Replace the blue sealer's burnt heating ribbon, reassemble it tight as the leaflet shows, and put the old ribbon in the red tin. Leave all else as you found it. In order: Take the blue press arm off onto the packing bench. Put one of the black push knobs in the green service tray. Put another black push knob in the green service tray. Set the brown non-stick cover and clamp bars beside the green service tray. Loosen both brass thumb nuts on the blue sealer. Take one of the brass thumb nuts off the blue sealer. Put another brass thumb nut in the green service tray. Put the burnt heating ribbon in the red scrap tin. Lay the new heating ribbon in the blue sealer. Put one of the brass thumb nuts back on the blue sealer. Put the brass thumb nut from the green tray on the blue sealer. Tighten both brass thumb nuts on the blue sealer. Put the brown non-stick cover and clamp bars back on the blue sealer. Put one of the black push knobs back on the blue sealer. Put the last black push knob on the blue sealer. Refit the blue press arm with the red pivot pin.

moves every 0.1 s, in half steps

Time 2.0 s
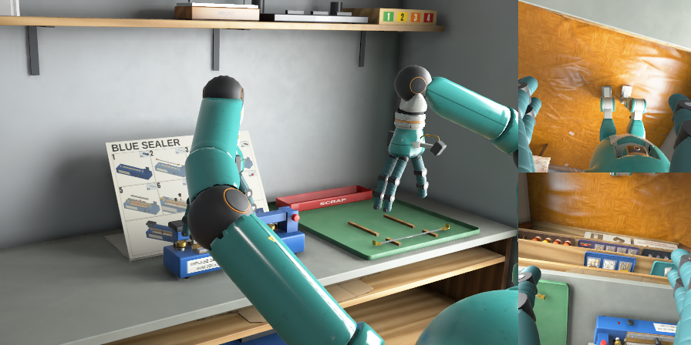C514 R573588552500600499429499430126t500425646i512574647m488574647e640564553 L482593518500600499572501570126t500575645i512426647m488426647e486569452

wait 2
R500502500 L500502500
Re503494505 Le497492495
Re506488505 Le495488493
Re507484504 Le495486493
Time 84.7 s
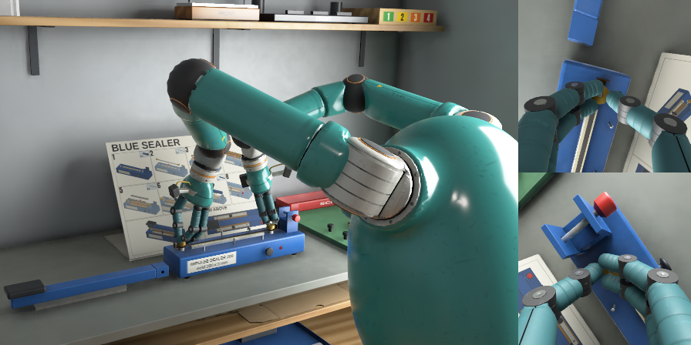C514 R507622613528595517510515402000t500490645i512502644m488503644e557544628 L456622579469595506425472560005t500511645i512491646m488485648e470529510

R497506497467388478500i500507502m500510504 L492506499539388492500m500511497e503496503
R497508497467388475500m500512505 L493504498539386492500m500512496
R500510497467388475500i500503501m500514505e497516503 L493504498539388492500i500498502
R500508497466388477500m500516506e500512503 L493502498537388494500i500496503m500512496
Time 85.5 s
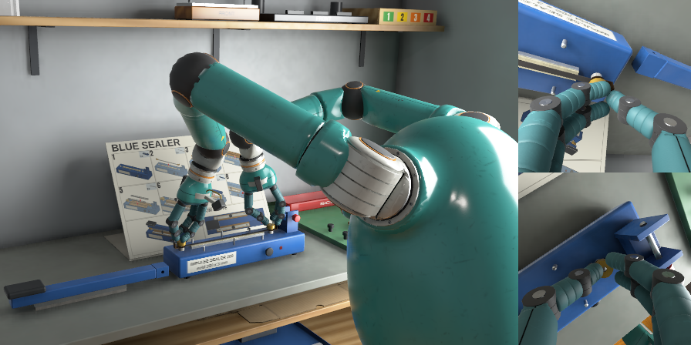C514 R506622612527595517595471508007t500490645i512509647m488518650e557548629 L455622578468595506443486419000t500511645i512497644m488498644e471526510

R503494500497494497500m500492497 L501492501503494500500i500487505m500493502
R501490501500502500500m500492497 L501488504i500487505m500495502
R501490501 L500492503500502500500i500489503
Li500497501
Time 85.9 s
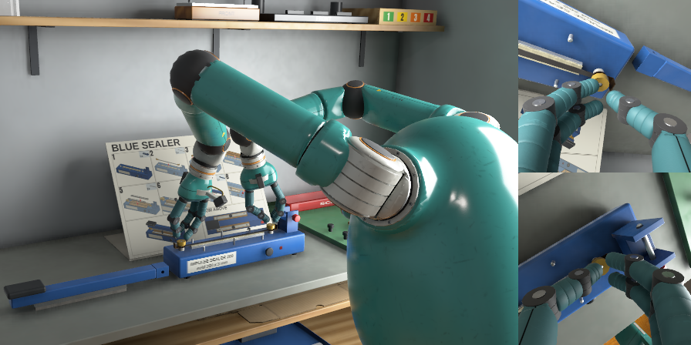C514 R507620612528595517595470510003t500489646i512509647m488510647e557548629 L455620578468595507445487418005t500510645i512485649m488491646e472525510

Li500504498
Li500507498
Li500506498
hold
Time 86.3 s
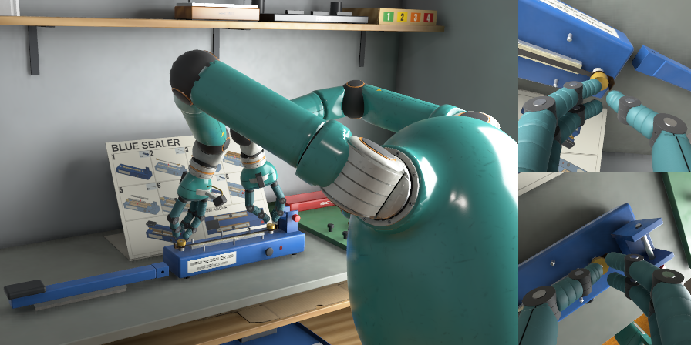C514 R506620612528595517595470510003t500489646i512509647m488510647e557547629 L455620578468595507445487418003t500511645i512489647m488491647e472525510

hold
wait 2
R500504500 L500504500
hold
hold
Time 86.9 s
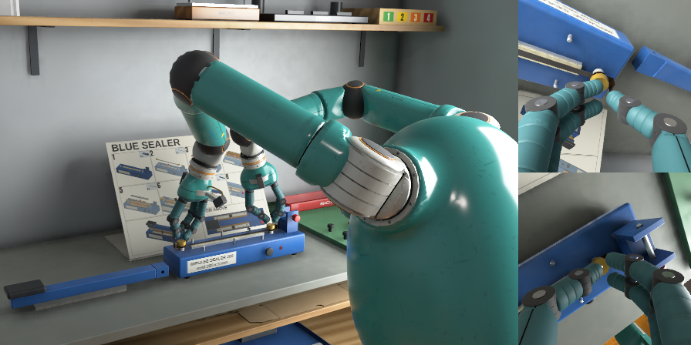C514 R506620612528595517595470510003t500489646i512509647m488510647e557548629 L455620578468595507445487418003t500511645i512490647m488491647e472525510

hold
R500500500514544509500 L500500500484544503500
R501502501527590519500e499490496 L499500501468590507500
R500502503531608520500 L499502501464608508500
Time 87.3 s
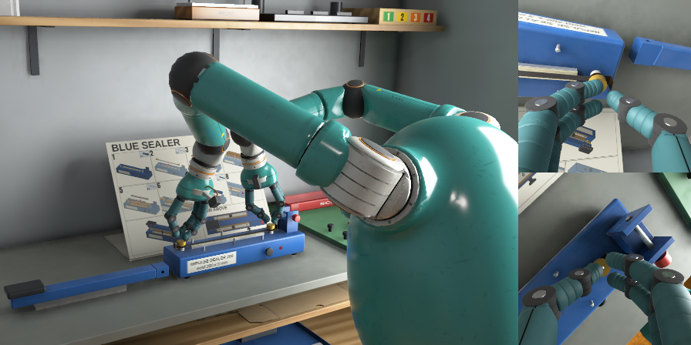C514 R507620612528595517594477476003t500489646i512509647m488510647e557547629 L455620578468595506422478442003t500511645i512490647m488491647e471526510

R500500503531608520500 L499502501464608508500e499504501
R501500501531608520500e500486497 L500504503463608509500
R503498503533610522500 L500502506463610509500
R504496502533610522500 L500500503463610509500
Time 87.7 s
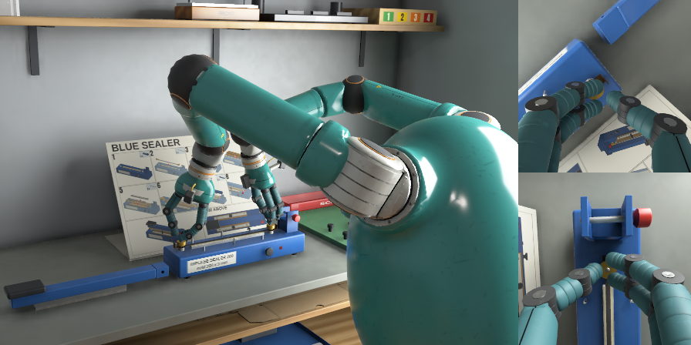C514 R507620613528594517547502412003t500489646i512509647m488510647e557544628 L455620579468595506408468524003t500511645i512490647m488491647e471527510

R503500500533608522500e502484496 L501498501464610508500
R503500500533608522500 L501498501464610508500
R503500500530608522500e500482494 L503500503463608509500
R503502500531610523500 L504502502463610509500
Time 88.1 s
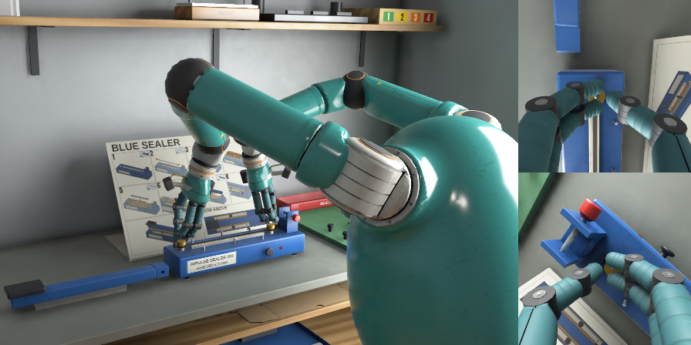C514 R507620613528595517467526409003t500489646i512509647m488510647e557541627 L455620579468595506459480589003t500511645i512490647m488491647e470529509

R501502499533610522500 L504502502463610509500e501500501
R502502496531610520500 L501504499463608509500
R502498496531608520500e496480490 L503502500464608508500
R501500499533608522500 L503504497463610506500
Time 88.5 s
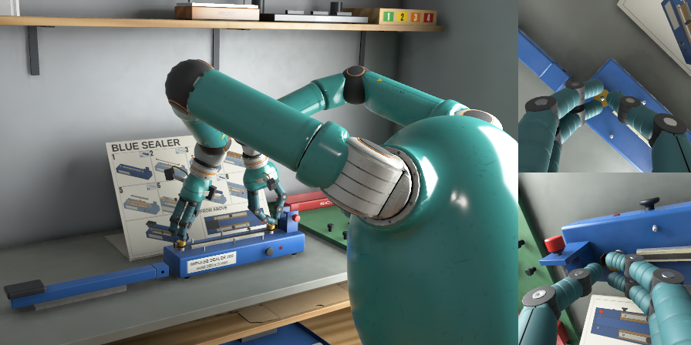C514 R508620612528594517410532472003t500489646i512509647m488510647e557537625 L456621579468595507539507592003t500511645i512490647m488491647e469529509

R500498497533608522500 L503502497463610509500e499500499
R499496496531610523500 L501498499463610509500
R500500497531608523500e494480484 L501498499463608509500
R499504499531608520500 L500500497464608508500
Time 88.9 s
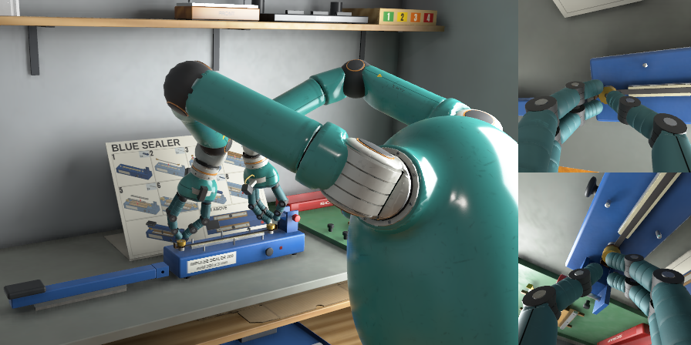C514 R508620612528595517417515553003t500489646i512509647m488510647e556533623 L456621579468595506591529529003t500511645i512490647m488491647e469530509

R497502497531608520500e491482481 L499500496464610508500
R497504497533608522500 L499502496461610508500
R497502500533610522500e493480480 L500500497463610509500e500498500
R499502501533610522500 L499500499463608509500
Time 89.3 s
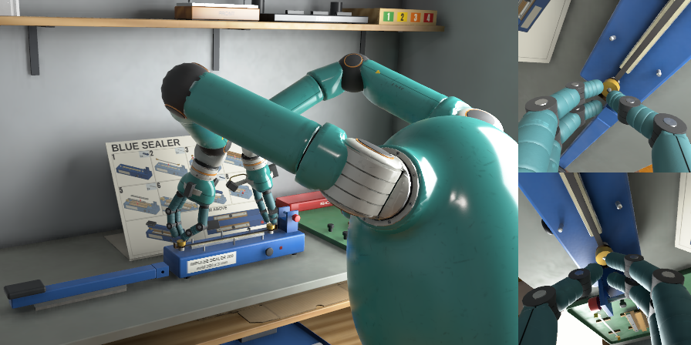C514 R507620611528594517472491596003t500489646i512509647m488510647e554530619 L456621578468595506584531455003t500511645i512490647m488491647e468530508

R499498501533610522500 L497500497463608509500
R497498500533608522500e493480477 L496502498463610506500
R496500501531600520500 L497502500466602506500
R499508501519562512500 L500508500478564506500
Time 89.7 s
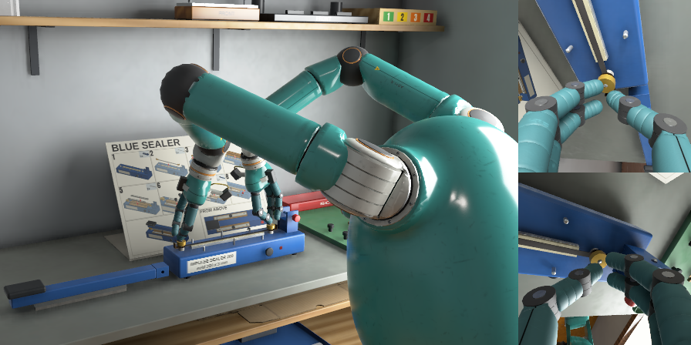C514 R507620611528594517559469574003t500489646i512509647m488510647e552526614 L455621578468595507513511401003t500511645i512490647m488491647e468531507

R501516501 L501516499
R500514500499498499500 L500514500500498500500
R501512501495484497500 L500514497503484497500
R504510502485452489500t500497502e502508509 L500514497510464496500e501502504
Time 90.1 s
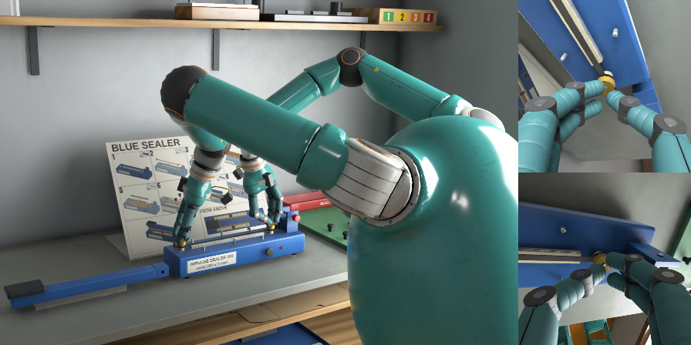C514 R506622611527595517563469571000t500493644i512509647m488510647e552527614 L455622578468594507507510401002t500511645i512492646m488491647e468532508

R507510502477420483500e503514516 L501514499517444495500e501500504
R508510501470400478500t500494503e506520522 L501512499522430494500i500497502e501502504
R508510501469392477500t500492504e507524526 L501510499523424493500e500502503
R507508502467388475500t500490504e507522523 L503508500526420493500i500495503e500502503
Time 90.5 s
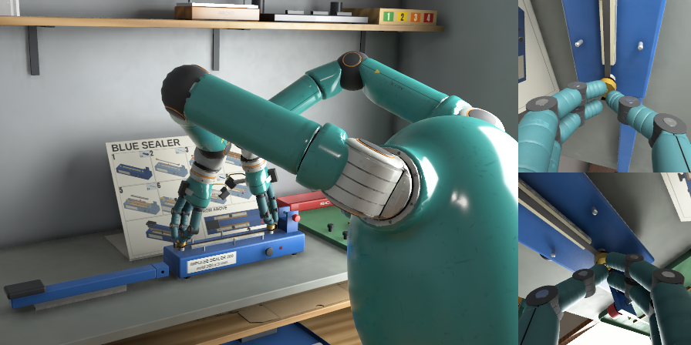C514 R506622611527595517500482598000t500495643i512509647m488510647e553530618 L456622578468595506552523418000t500510645i512493645m488491647e468531508

R508506501467388475500t500490505e509522522 L501508501527420495500t500501501i500495503e500502503
R508506501467390475500t500489504 L500506506527420495500i500495502e501502504
R507506502466390477500t500493503 L498506507527420495500t500502502i500499500
R504508502465388475500t500502499i500496499e505524517 L498506507529418493500t500502502i500501499
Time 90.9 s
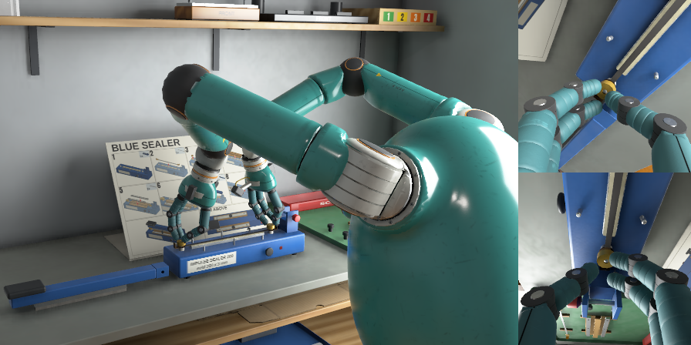C514 R507621612527595518427508568010t500485647i512513647m488510647e555534622 L457622578468595506588532465002t500509644i512488648m488491647e468531509

R504510502466388474500t500505498i500494499e503522513 L495508507529418493500t500503502i500502499
R507510502466386474500e503522513 L494508505527420495500
R508512503467388475500i500492499e505524514 L494510502527420495500
R507510505467388475500i500491498e505522514 L494510502527418495500t500503502
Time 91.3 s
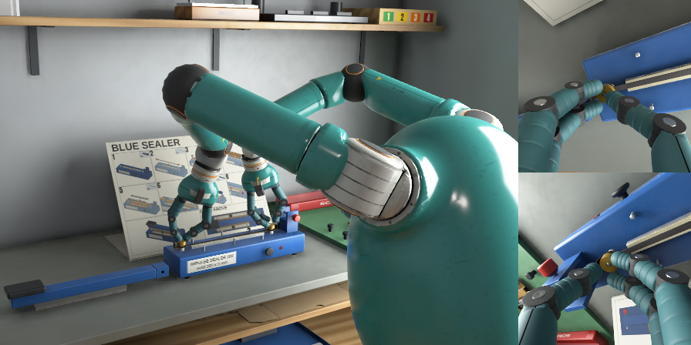C514 R507622612527595517405529489005t500489646i512514648m488509646e556537625 L457622579469595507592528527002t500509645i512490647m488491647e468531509

R505508509467388475500i500490498e502522511 L494510502526418496500
R504508507469388474500i500489497e502522511 L494510502526418496500t500504502
R504504507470390476500i500489496m500502502e502518509 L494510502527420495500
R501504507467388475500i500490496m500503502e502518509 L496510501527420495500
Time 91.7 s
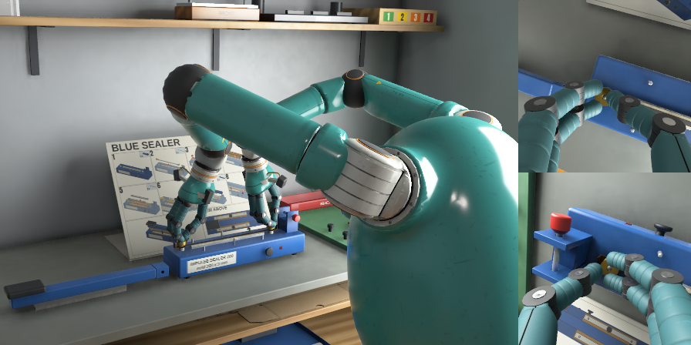C514 R507622612527595517450529418001t500489646i512510648m488505644e557541627 L456622579468595507561515578004t500511646i512490647m488490646e468531509

R500504506467388475500m500506503 L497508503526420493500
R497504503466388477500i500499499m500507504 L497508503527418492500
R497504500467388478500i500505502m500510505e500514503 L500508503529418493500t500499500m500504500e504498504
R499506499467388478500i500506502m500512505 L497502503527420495500t500498499m500505499
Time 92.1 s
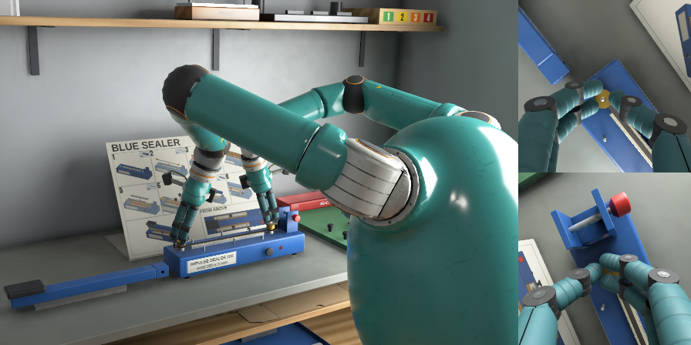C514 R507622613527595517530508405000t500489646i512504645m488502644e557544628 L456622579468595506507496600007t500513647i512490647m488487647e469531509

R500508497467388475500m500514506 L497504503527420495500m500506499
R500510497467388475500m500515506e497516503 L497506503529420493500m500508498
R500510497466388477500m500517506e499512501 L496504504530420495500
R501510499466388477500i500501500m500517506e500514503 L494504505527420495500m500509498
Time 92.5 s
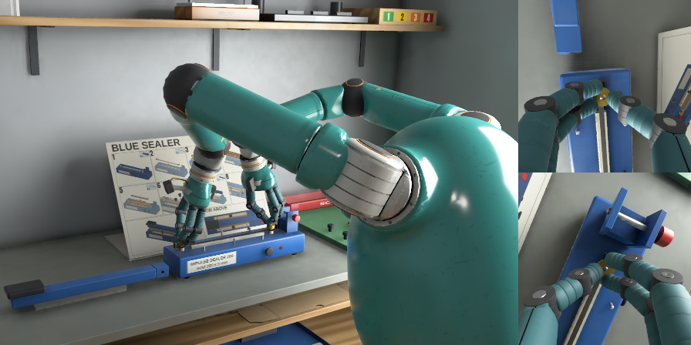C514 R506622612528595517589481459000t500489646i512508647m488505645e557547628 L456622578469595506450478584006t500511646i512490647m488486648e469531509

R503508500470394478500m500516506e500514503 L493502504526424496500m500510497
R503504500481432485500m500501500 L491500502517450498500m500512496
R503500497492472494500m500493497 L493494504508478501500i500501500m500512496
R503496497m500491496 L493490504503494500500m500513495
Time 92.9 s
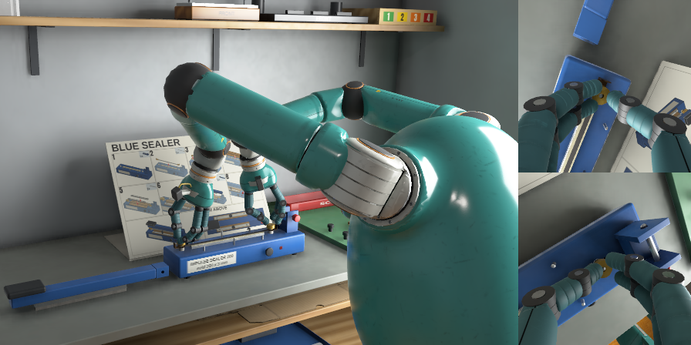C514 R506621612527595517595471511006t500489645i512509646m488516649e557548629 L456622579469595506423471557006t500511646i512489647m488486649e469530510

R503492500499500499500 L494486502501502501500i500502499m500514494
R500492500m500497499 L494488502i500503499m500515494
L494490502
R500500500500500500500m500499500 Li500503499m500516493
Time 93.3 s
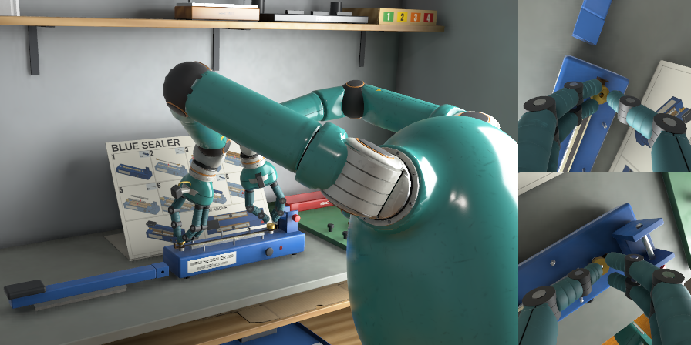C514 R506620612528595517595470511003t500489646i512509647m488510646e557547629 L455621579469595506424471559006t500511646i512489647m488486649e469530509

Lm500517492
Li500504499
Lm500518491
Li500504498m500519490
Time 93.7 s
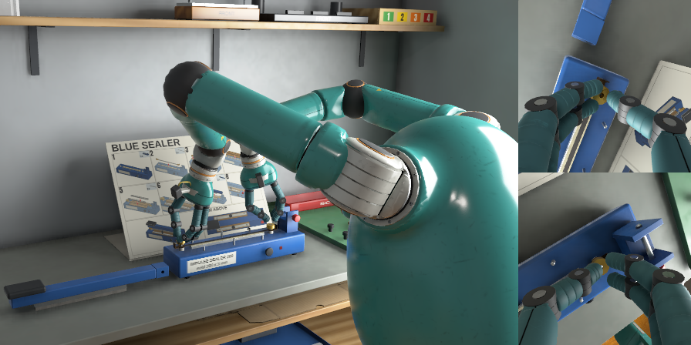C514 R506620612528595517595470510003t500489646i512509647m488510646e557547629 L455621579469595506424471559005t500511646i512490647m488487648e469530509

Lm500519490
Lm500520490
hold
Lt500504500i500497500m500516490
